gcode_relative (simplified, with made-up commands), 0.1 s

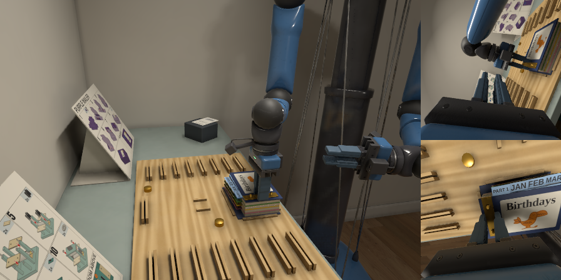R 474 -133 77, 0 0 -100, -75 -66 0, 19. L 439 18 210, 41 -91 4, -10 -8 -99, 16. Base. Camera 1136 71 489, -82 -45 -36, -49 87 1

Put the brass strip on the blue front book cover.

T1 G91 G1 X0.0 Y0.0 Z0.0 A0.0 B0.0 C0.0 S35.9
